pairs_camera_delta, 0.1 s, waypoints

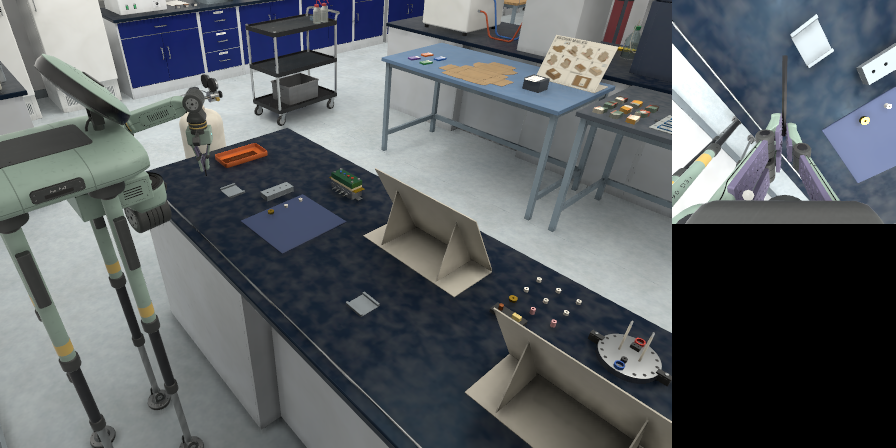R -488 -220 1800, 0 83 56, 100 -5 7, 4. Base. Camera 1027, 0 -83 -56

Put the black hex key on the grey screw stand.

position x=+21 y=-8 z=+6 rotation rx=+0.0 ry=-8.5 rz=-5.8 grip=-4 | base forward=+0 left=+0 turn_left=+0.0
